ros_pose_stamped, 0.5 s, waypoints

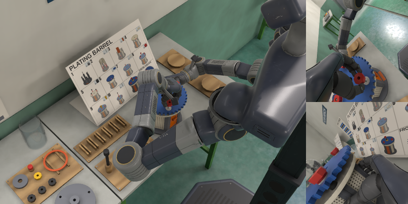R 457 -34 85, -39 91 -14, 92 39 0, 87, tips 15 -8 124, 20 94 126, 4 94 126, -13 94 122, -28 91 108. L 377 59 202, 9 1 -100, 18 98 3, 23, tips 15 -27 124, 24 -65 125, 6 -65 125, -10 -42 56, -22 -42 51. Base. Camera -102 819 1331, 37 -50 -78, -79 -61 2
right_pose: {position: {x: 0.4566, y: -0.0343, z: 0.0852}, orientation: {x: -0.416, y: -0.630, z: -0.362, w: 0.547}}
right_gripper: {position: 0.0866}
right_thumb: {thumb_x: 0.0147, thumb_y: -0.0075, thumb_z: 0.1243}
right_index: {index_x: 0.0203, index_y: 0.0940, index_z: 0.1259}
right_middle: {middle_x: 0.0043, middle_y: 0.0941, middle_z: 0.1262}
right_ring: {ring_x: -0.0129, ring_y: 0.0938, ring_z: 0.1217}
right_little: {little_x: -0.0280, little_y: 0.0915, little_z: 0.1084}
left_pose: {position: {x: 0.3769, y: 0.0591, z: 0.2020}, orientation: {x: 0.090, y: 0.995, z: 0.011, w: 0.043}}
left_gripper: {position: 0.0232}
left_thumb: {thumb_x: 0.0148, thumb_y: -0.0268, thumb_z: 0.1241}
left_index: {index_x: 0.0241, index_y: -0.0651, index_z: 0.1254}
left_middle: {middle_x: 0.0060, middle_y: -0.0650, middle_z: 0.1249}
left_ring: {ring_x: -0.0101, ring_y: -0.0421, ring_z: 0.0562}
left_little: {little_x: -0.0220, little_y: -0.0422, little_z: 0.0508}
base: {forward: 0.0000, left: 0.0000, turn_left: 0.000}

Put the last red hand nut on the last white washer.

right_pose: {position: {x: 0.4561, y: -0.0338, z: 0.0853}, orientation: {x: -0.415, y: -0.631, z: -0.361, w: 0.548}}
right_gripper: {position: 0.0718}
right_thumb: {thumb_x: 0.0142, thumb_y: 0.0214, thumb_z: 0.1264}
right_index: {index_x: 0.0199, index_y: 0.0749, index_z: 0.1268}
right_middle: {middle_x: 0.0046, middle_y: 0.0871, middle_z: 0.1261}
right_ring: {ring_x: -0.0120, ring_y: 0.0896, ring_z: 0.1220}
right_little: {little_x: -0.0280, little_y: 0.0918, little_z: 0.1089}
left_pose: {position: {x: 0.3781, y: 0.0598, z: 0.2015}, orientation: {x: 0.090, y: 0.996, z: 0.008, w: 0.015}}
left_gripper: {position: 0.0088}
left_thumb: {thumb_x: 0.0162, thumb_y: -0.0383, thumb_z: 0.1217}
left_index: {index_x: 0.0229, index_y: -0.0582, index_z: 0.1236}
left_middle: {middle_x: 0.0059, middle_y: -0.0593, middle_z: 0.1228}
left_ring: {ring_x: -0.0102, ring_y: -0.0423, ring_z: 0.0561}
left_little: {little_x: -0.0215, little_y: -0.0418, little_z: 0.0510}
base: {forward: -0.0002, left: 0.0001, turn_left: 0.000}
